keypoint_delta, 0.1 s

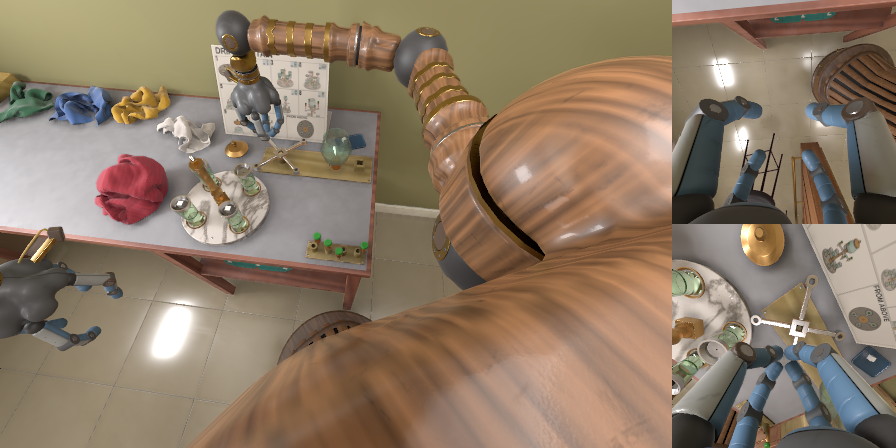R -225 582 643, 0 100 0, 100 0 7, 11, tips 0 -15 179, 15 0 179, 0 16 178, -16 0 179. L -533 559 90, 0 100 0, 83 0 55, 90, tips 0 55 179, 55 0 179, 0 -55 179, -55 0 179. Base. Camera 1608, 0 89 47, 100 0 0

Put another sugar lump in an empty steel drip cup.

R467498461512499503490499499t500506497i491500495m500491495r509500495 L500500500496500497504500502t500500500i500500501m500500501r500500501 B500500500
